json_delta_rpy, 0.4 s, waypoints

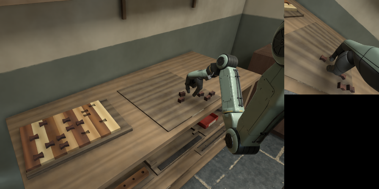R 454 -260 90, 7 2 -100, 98 -20 6, 8, tips 19 37 149, 21 75 150, 8 52 89, -13 48 79. Base. Camera 89 557 649, 56 -61 -56, -74 -67 0

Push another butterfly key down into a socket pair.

{"arm": {"position": {"x": -52.6, "y": -101.1, "z": -11.7}, "rotation": {"roll": -1.6, "pitch": 1.0, "yaw": 0.8}, "thumb": {"thumb_x": -0.1, "thumb_y": -0.3, "thumb_z": 0.0}, "index": {"index_x": -0.6, "index_y": -0.2, "index_z": -0.1}, "middle": {"middle_x": 0.0, "middle_y": 0.0, "middle_z": 0.2}, "ring": {"ring_x": 0.0, "ring_y": -0.2, "ring_z": 0.0}}, "base": {"forward": -0.1, "left": 0.0, "turn_left": 0.0}}
